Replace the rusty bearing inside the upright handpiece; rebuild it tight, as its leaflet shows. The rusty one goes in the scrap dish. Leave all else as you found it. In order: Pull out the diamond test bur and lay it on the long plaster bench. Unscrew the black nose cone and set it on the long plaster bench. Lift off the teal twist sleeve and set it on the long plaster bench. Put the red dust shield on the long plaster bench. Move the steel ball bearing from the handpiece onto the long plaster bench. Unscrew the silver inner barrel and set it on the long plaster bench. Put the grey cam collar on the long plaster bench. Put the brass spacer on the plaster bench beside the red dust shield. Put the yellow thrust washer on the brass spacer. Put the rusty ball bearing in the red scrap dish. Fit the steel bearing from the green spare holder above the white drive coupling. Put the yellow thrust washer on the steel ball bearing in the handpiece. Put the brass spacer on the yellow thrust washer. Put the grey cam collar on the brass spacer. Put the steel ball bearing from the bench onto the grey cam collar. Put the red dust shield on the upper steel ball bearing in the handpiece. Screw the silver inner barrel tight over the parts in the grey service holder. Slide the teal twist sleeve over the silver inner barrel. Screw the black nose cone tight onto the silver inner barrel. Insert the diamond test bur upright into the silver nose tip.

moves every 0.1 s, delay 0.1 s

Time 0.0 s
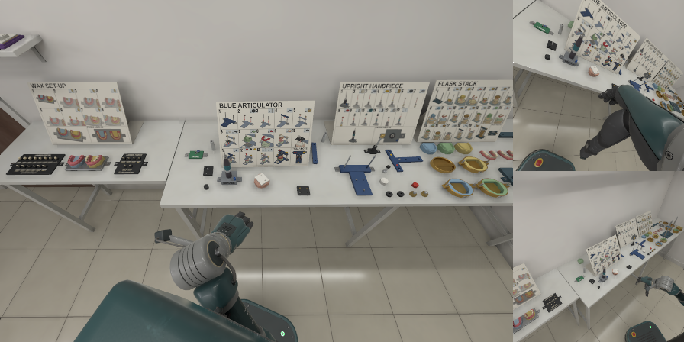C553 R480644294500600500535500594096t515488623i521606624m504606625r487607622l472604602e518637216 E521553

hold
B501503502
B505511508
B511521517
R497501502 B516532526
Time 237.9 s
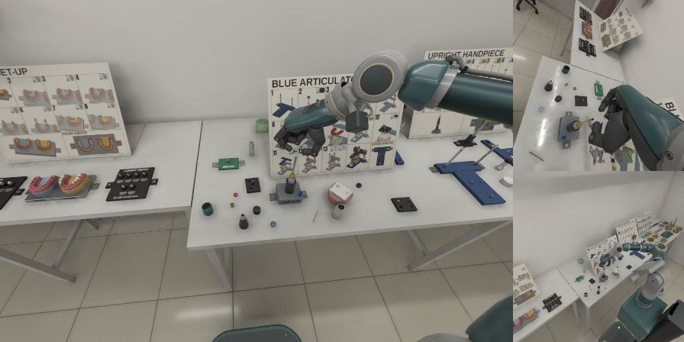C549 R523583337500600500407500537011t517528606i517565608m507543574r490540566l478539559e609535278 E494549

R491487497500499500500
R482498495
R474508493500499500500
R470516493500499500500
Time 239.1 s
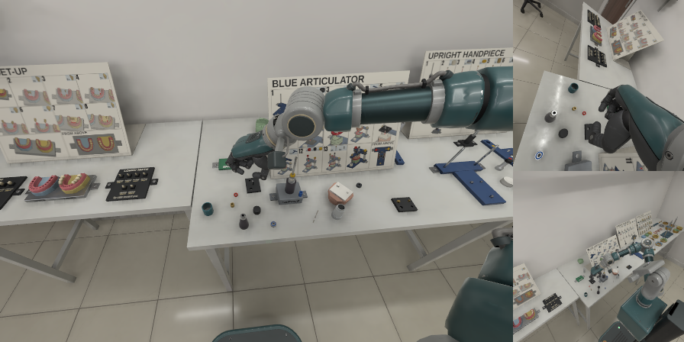C549 R491604329501600500406501533011t517528606i517565608m507543574r490540566l478539559e588530299 E494549

R472538493
R479534494e477511518
R487528496501499501500e485511512
R494521498
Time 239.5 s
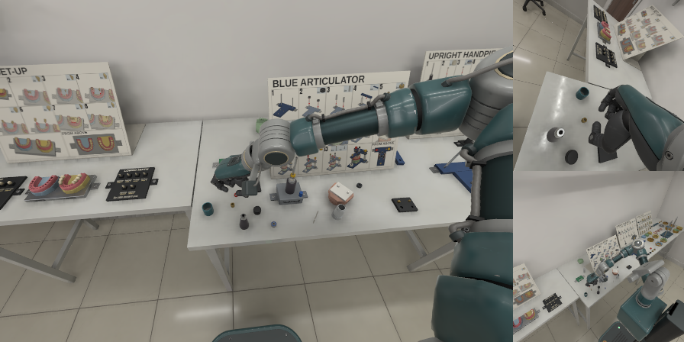C549 R482617327501600500405501532011t517528606i517565608m507543574r490540566l478539559e579533306 E494549

R498517498
R499512499
R499509499
hold
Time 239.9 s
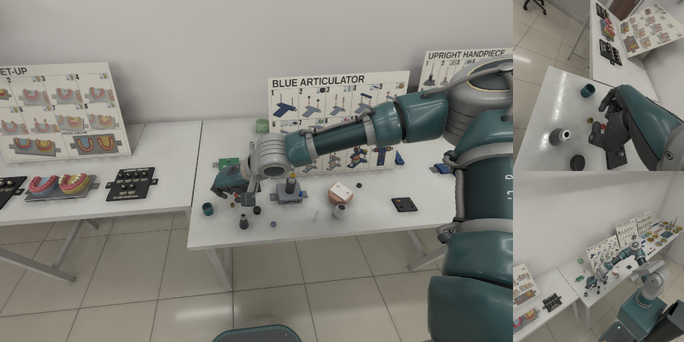C549 R481624327500600500405500532011t517528606i517565608m507543574r490540566l478539559e577538309 E494549

hold
hold
R499503500
R499506500
R499507500
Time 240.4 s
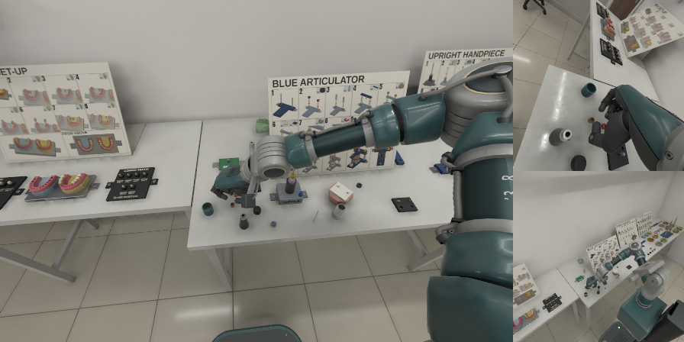C549 R481625327500600500405500532011t517528606i517565608m507543574r490540566l478539559e577539309 E494549

R499507500
R499507499
R500507499
R500508499
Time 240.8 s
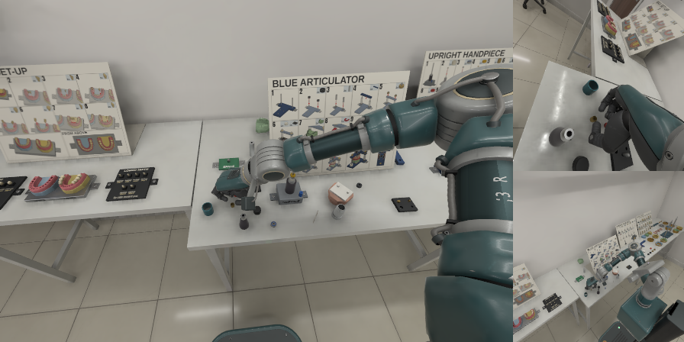C549 R481628328500600500405500532011t517528606i517565608m507543574r490540566l478539559e576541309 E494549

R499509499
R499507499
R499505499
R499503499
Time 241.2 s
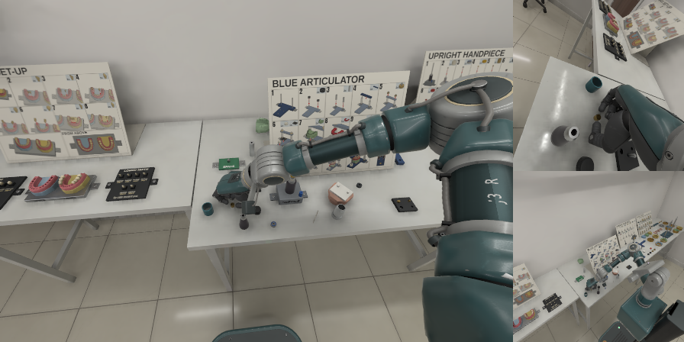C549 R481632328500600500405500532011t517528606i517565608m507543574r490540566l478539559e576544310 E494549

R499502499
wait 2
Rt500503500i500497500
Rt500505500i500495500
hold
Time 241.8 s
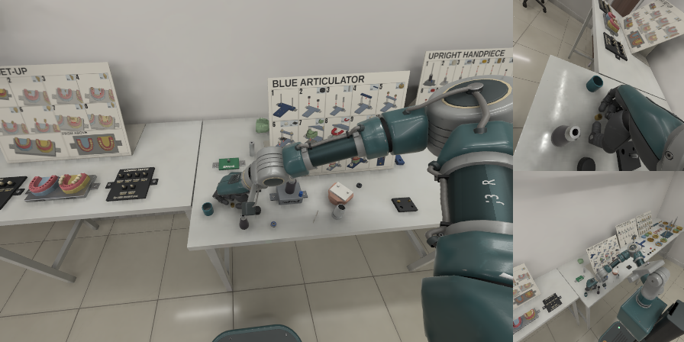C549 R481633328500600500405500532010t517529606i518565608m507543574r490540566l478539559e576545310 E494549

Ri500495500
Rt500502500i500495500
hold
Rt500502500i500495500
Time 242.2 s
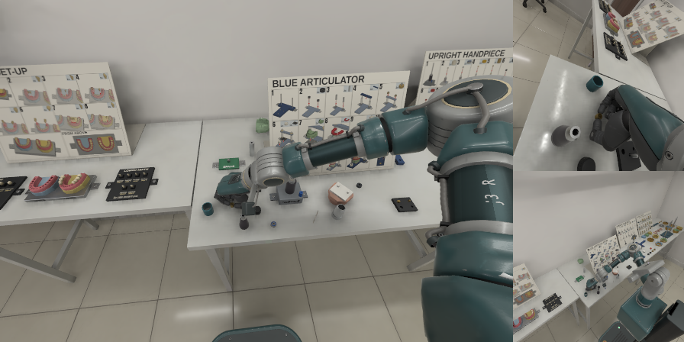C549 R481633328500600500405500532002t517533607i518559608m507543574r490540566l478539559e576545310 E494549

Rt500500499i500499499m500500499r500500499
Rm500500497r500500497l500500498
Rt501503498i501497499
Rt501503499m500500497r500500497l501500497
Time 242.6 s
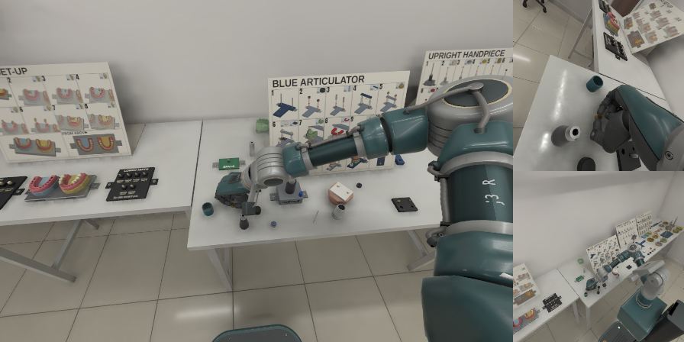C549 R481633328500600500405500532002t517533606i518557607m507543573r490540565l478539559e576545310 E494549

Rm500500497r500501498
Ri500498499r500501498l500501498
hold
R499499499m500501499
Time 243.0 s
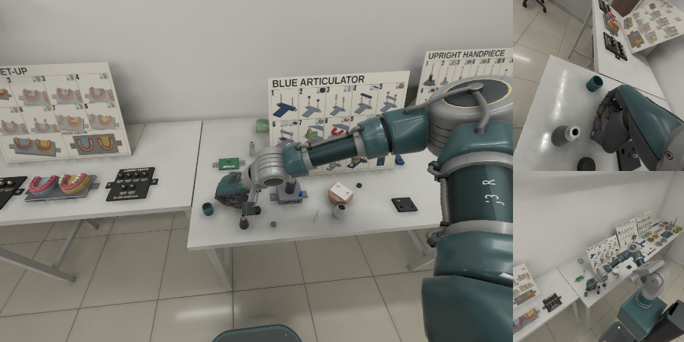C549 R481633328500600500405500532001t517534606i519556608m507543569r490541562l479540556e576545310 E494549

R499497499
R499495499
R499493498e499492499
R499490499
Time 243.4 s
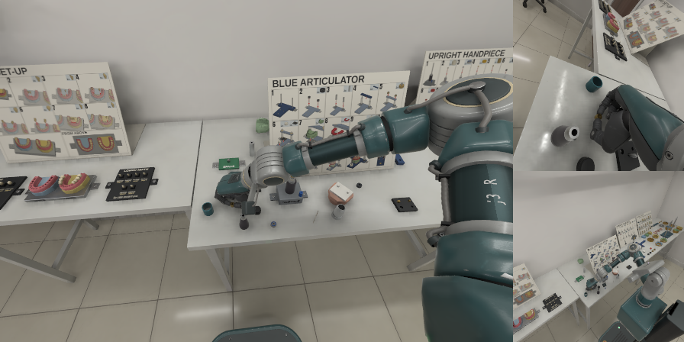C549 R481632328500600500405500532001t518534606i519557608m507544568r490541561l478540555e576544310 E494549

R500487499
R504483499
R509477500500501499500
R516470502
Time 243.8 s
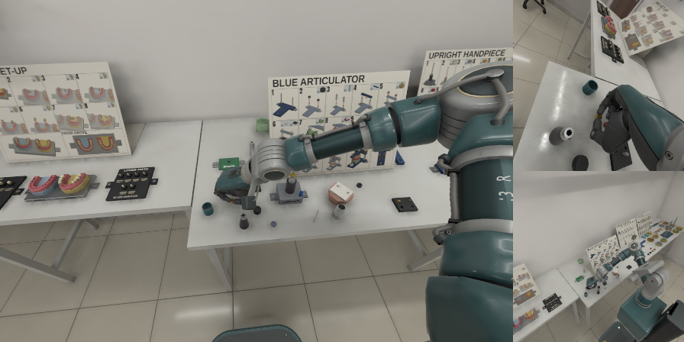C549 R482626328500600501405500532001t518534606i519557608m507544568r490541561l478540555e577539309 E494549

R522464504500501500500
R528461505
R531460505500501500500e533489472
R534461505e532494471
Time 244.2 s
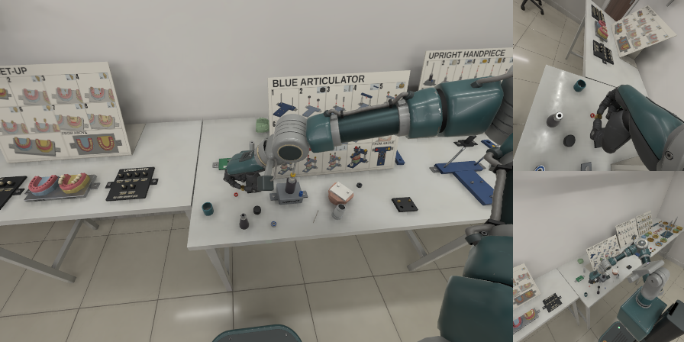C549 R492611330500600501406500533001t518534606i519557608m507544568r490541561l478540555e587532300 E494549

R535463506499501499500
R537465507499502499500
R538467507
R535472506500501499500
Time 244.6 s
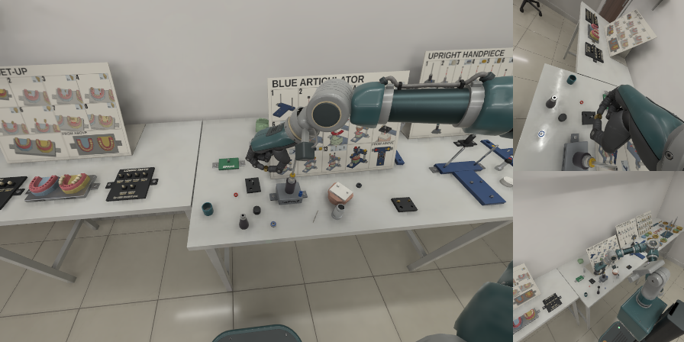C549 R507596333500600500406500535001t518534606i519557608m507544568r490541561l478540555e601531288 E494549

R530478506e516504480
R523487505500501499500e511502485
R517495503
R509503501500501500500
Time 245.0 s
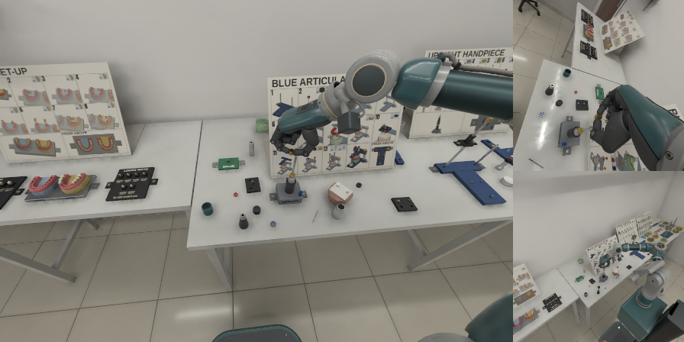C549 R520586336500600500407500536001t518534606i519557608m507544568r490541561l478540555e608533279 E494549

R503508500
R499509499
R498506499
R499503499
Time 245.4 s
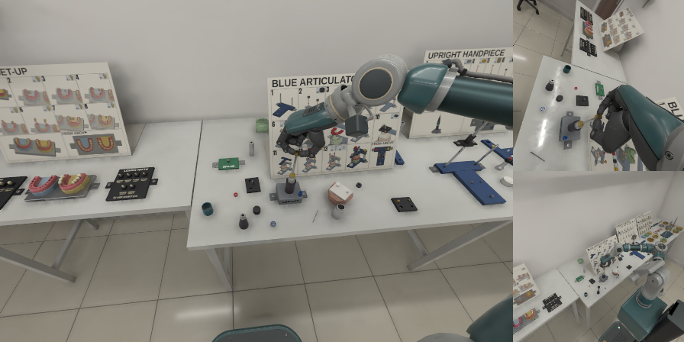C549 R523589336500600500407500537001t518534606i519557608m507544568r490541561l478540555e609535278 E494549

hold
hold
hold
R499500500
R499501501
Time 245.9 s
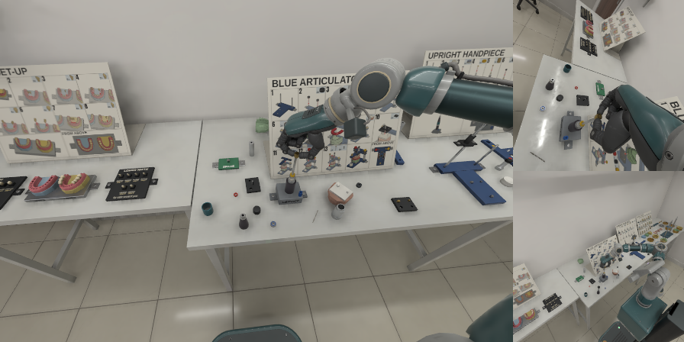C549 R523589336500600500407500537001t518534606i519557608m507544568r490541561l478540555e609535278 E494549

R499502500
R499502499
R499503499
R499503499
